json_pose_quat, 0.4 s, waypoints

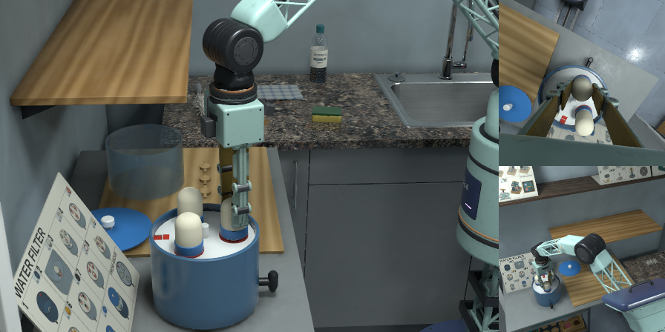R 797 460 210, 0 0 -100, -31 95 0, 52. Camera 837 1749 946, -5 -89 -45, -100 5 0
{"arm": {"position": [0.797, 0.460, 0.210], "rotation": [0.001, 0.156, -0.988, 0.000], "gripper": 0.052}}

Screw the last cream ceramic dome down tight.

{"arm": {"rotation": [0.001, -0.104, -0.995, 0.000], "gripper": 0.040}}
